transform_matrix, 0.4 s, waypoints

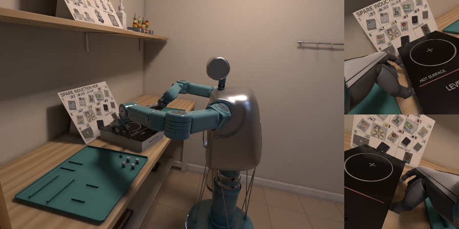R 527 68 67, 8 33 -94, 96 -29 -2, 40, tips 14 4 124, 24 84 125, 5 34 76. L 569 310 71, -5 -34 -94, -99 11 1, 40, tips 17 -6 123, 24 -88 124, 6 -35 76. Base. Camera 57 1163 529, 26 -91 -32, -95 -30 6
right matrix: 0.280 0.956 0.084 0.527 0.899 -0.292 0.326 0.068 0.336 -0.016 -0.942 0.067; gripper: 0.040; thumb: 0.014 0.004 0.124; index: 0.024 0.084 0.125; middle: 0.005 0.034 0.076
left matrix: -0.099 -0.994 -0.045 0.569 -0.935 0.109 -0.338 0.310 0.341 0.009 -0.940 0.071; gripper: 0.040; thumb: 0.017 -0.006 0.123; index: 0.024 -0.088 0.124; middle: 0.006 -0.035 0.076
base: 0.000 0.000 0.000

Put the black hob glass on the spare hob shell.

right matrix: 0.275 0.958 0.080 0.525 0.900 -0.286 0.331 0.063 0.340 -0.019 -0.940 0.071; gripper: 0.043; thumb: 0.021 0.001 0.124; index: 0.025 0.084 0.125
left matrix: -0.108 -0.993 -0.049 0.569 -0.932 0.118 -0.342 0.313 0.345 0.009 -0.939 0.075; thumb: 0.024 -0.006 0.123; index: 0.027 -0.087 0.124; middle: 0.005 -0.034 0.077
